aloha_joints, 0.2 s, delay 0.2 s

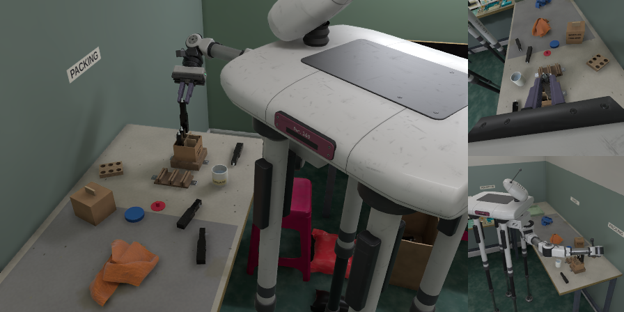R joints 45 97 -91 64 150 -108 80, 750 -4 226, -53 63 -57, 77 64 0, 16. Torso joints 615. Base. Camera -415 649 915, 66 -49 -57, -60 -80 -2
[0.789, 1.685, -1.585, 1.122, 2.625, -1.891, 1.390, 0.15, 0.615, 0.000, 0.000, 0.000]

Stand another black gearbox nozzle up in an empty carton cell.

[0.799, 1.680, -1.626, 1.151, 2.627, -1.853, 1.362, 0.00, 0.613, 0.000, 0.000, 0.000]
